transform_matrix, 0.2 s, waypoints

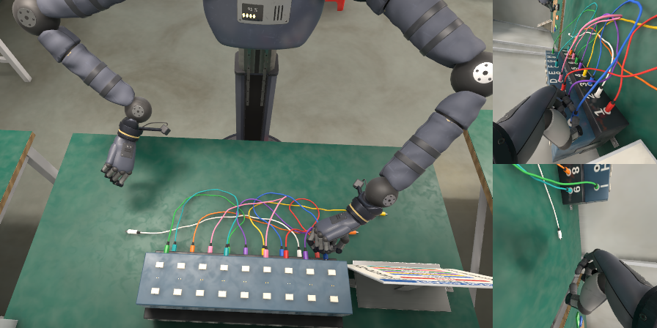R 368 -432 909, 17 -67 -72, 97 24 0, 10, tips 18 30 106, 18 64 107, 6 44 74, -10 40 66, -21 39 60. L 594 181 925, 65 -2 -76, 3 100 0, 1, tips 18 -36 106, 18 -59 108, 6 -45 62, -10 -44 56, -22 -42 51. Base. Camera 791 -37 1760, -49 1 -87, -2 100 2
right matrix: -0.173 0.971 0.165 0.368 0.704 0.239 -0.669 -0.432 -0.689 0.001 -0.724 0.909; gripper: 0.010; thumb: 0.018 0.030 0.106; index: 0.018 0.064 0.107; middle: 0.006 0.044 0.074; ring: -0.010 0.040 0.066; little: -0.021 0.039 0.060
left matrix: -0.758 0.032 0.651 0.594 0.021 0.999 -0.024 0.181 -0.651 -0.004 -0.759 0.925; gripper: 0.001; thumb: 0.018 -0.036 0.106; index: 0.018 -0.059 0.108; middle: 0.006 -0.045 0.062; ring: -0.010 -0.044 0.056; little: -0.022 -0.042 0.051
base: 0.000 0.000 0.000

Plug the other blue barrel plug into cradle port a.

right matrix: -0.173 0.971 0.166 0.367 0.703 0.239 -0.669 -0.431 -0.689 0.001 -0.724 0.909
left matrix: -0.758 0.031 0.651 0.598 0.021 1.000 -0.023 0.182 -0.652 -0.004 -0.759 0.926; thumb: 0.019 -0.046 0.101; index: 0.020 -0.048 0.102; middle: 0.006 -0.045 0.063
